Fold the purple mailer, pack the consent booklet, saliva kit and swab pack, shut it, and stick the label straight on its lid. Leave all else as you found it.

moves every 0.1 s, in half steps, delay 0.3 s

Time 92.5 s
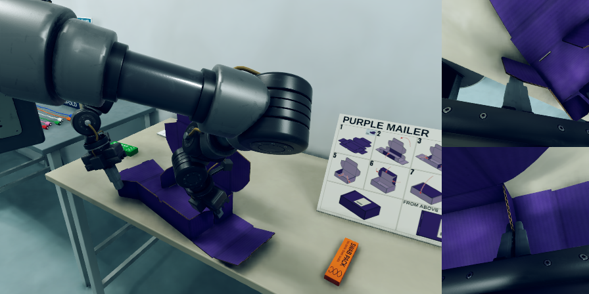C527 R498634414532589534573500432003e518537352 L424629439534594491593465489000e392547504

L572498528507540500500
L579500509506540501500
L575506489507538500500e555482468
L566510473507538500500
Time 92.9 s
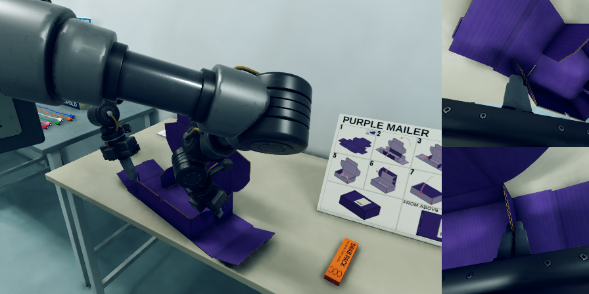C527 R498634414532589534573500432003e518537352 L433629450532594490586466462000e385542511

L552516457501534503500
L539518449493528507500
L525518445488518512500
L512516446488510512500
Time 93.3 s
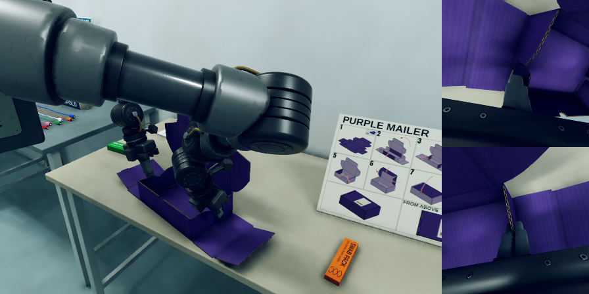C527 R498634414532589534573500432003e517537352 L447630447528595485573469439000e395538506

L500512453490504508500
L495508466
L494506482
hold
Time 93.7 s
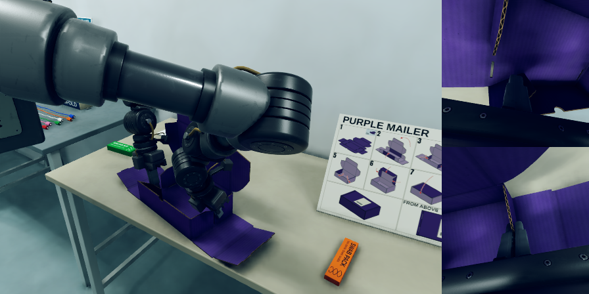C527 R498634414532589534573500432003e517537352 L451633436519595476567469433000e403540498

L500504500
L502504501
L502504501
L501504506
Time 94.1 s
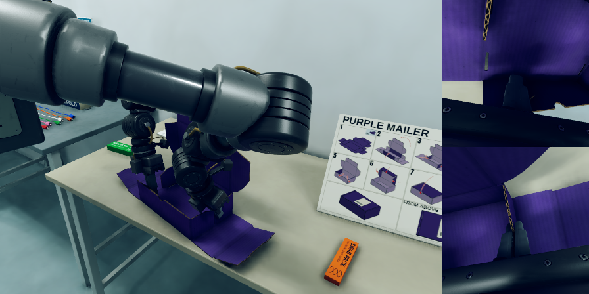C527 R498634414532589534573500432003e517537352 L450634433518595474567469433000e404542496

L506508525504498498500
L507512549506496494500
L499514563511496490500
L485512563513494487500
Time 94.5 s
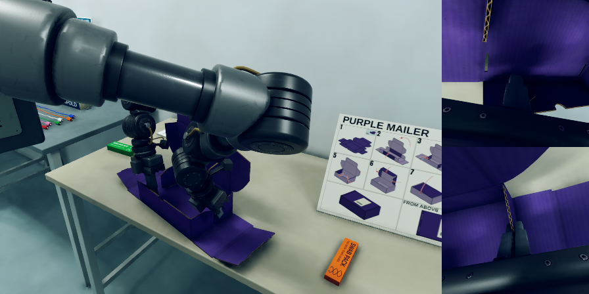C527 R498634414532589534573500432003e517537352 L451635433519595475567469433000e404543495

L463504560513494487500e453498542
L447496552512494488500e448492546
L444486529503488495500e459488536
L449476506494482501500e467490527
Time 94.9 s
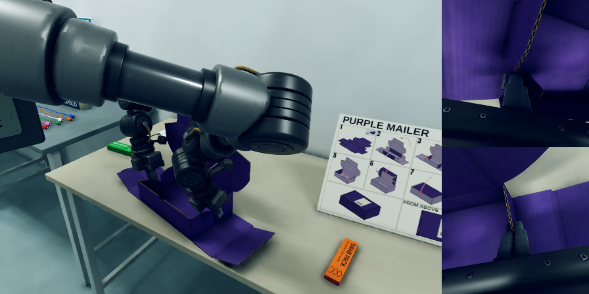C527 R498634414532589534573500432003e517537352 L449637445526595483568469433000e399543501

L454472495492478505500
L456472492491478506500
L461482483490474505500
L465490474490468505500
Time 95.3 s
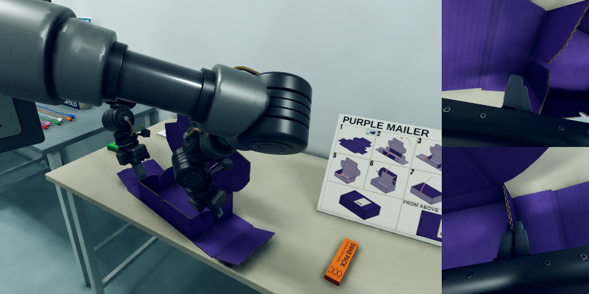C527 R498634414532589534573500432003e517537352 L438633450530594486573468440000e390541509

L469496467490466505500
L473498464489468507500
L483498459490470505500
L499496452492474505500
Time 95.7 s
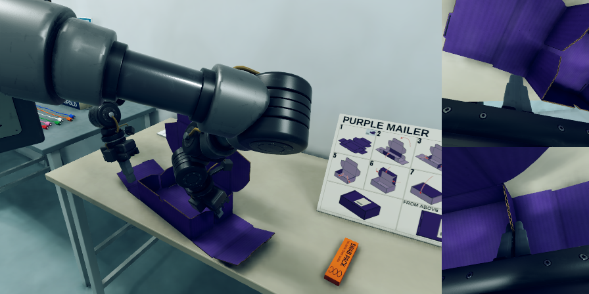C527 R498634414532589534573500432003e517537352 L430630446530594486584467458000e386541511

L531498442496484502500
L557498438e575498438
L560498467
L548498506
